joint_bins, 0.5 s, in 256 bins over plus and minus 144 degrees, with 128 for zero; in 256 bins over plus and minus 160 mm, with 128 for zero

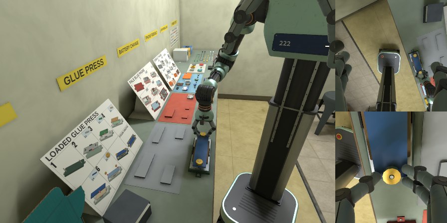R joints -31 24 118 21 -85 78, 255 -321 60, -1 0 -100, 39 -92 0, 34, tips 0 -26 146, 12 25 147, -12 25 147. L joints 105 -23 11 6 -114 115, 622 -15 590, 0 0 -100, 0 -100 0, 126, tips 0 75 145, 12 -74 147, -12 -74 147. Torso joints 870. Base. Camera 953 44 663, -65 -56 -51, -63 78 -5

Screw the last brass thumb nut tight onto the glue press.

128 128 128 128 128 75 68 128 128 128 128 128 128 128 128 128 128 128 128 128 128 128 255 128 128 128 128 128 128 128 128 128 128 128 128 128
